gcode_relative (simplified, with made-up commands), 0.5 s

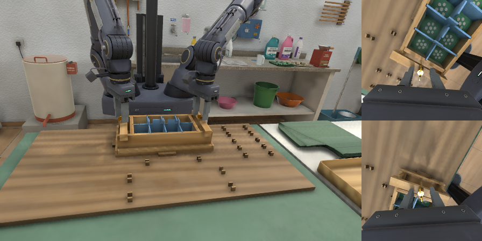R 400 -136 119, 0 0 -100, -90 -44 0, 42. L 398 145 118, 1 0 -100, -90 -44 -1, 42. Base. Camera 1114 -108 452, -87 22 -43, 21 98 7

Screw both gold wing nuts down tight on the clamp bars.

T1 G91 G1 X-29.6 Y-22.0 Z3.6 A0.2 B-0.2 C14.2 S42.0
T2 G91 G1 X-30.4 Y-21.5 Z4.9 A0.0 B0.4 C14.2 S42.0
